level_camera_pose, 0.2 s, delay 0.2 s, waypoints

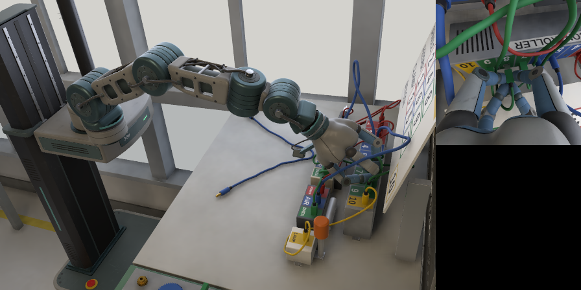R 260 651 740, 72 68 -14, 68 -64 38, 5, tips 0 -15 154, 21 0 158, 0 9 152, -8 0 152. Base. Camera 1634, -7 59 81, 99 12 0
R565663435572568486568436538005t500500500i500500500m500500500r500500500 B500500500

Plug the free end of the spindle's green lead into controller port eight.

R565664435572568487568436537000t500522487i460500471m500474479r524500481
